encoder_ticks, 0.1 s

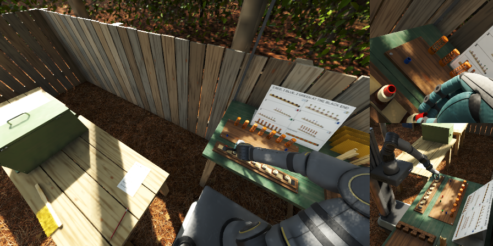R joints 38 39 61 133 63 -41 -66, 447 114 68, 3 0 -100, 100 -1 3, 4, tips 13 30 104, 20 47 105, 6 48 105. Torso joints 578. Base. Camera 5 198 725, 54 33 -77, 52 -86 0
2484,2489,2744,3560,2760,1586,1292,4,13,30,104,20,47,105,6,48,105,578,0,0,2048

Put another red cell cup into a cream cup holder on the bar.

2479,2501,2735,3561,2741,1580,1302,0,13,34,103,19,46,105,5,45,105,578,0,0,2048
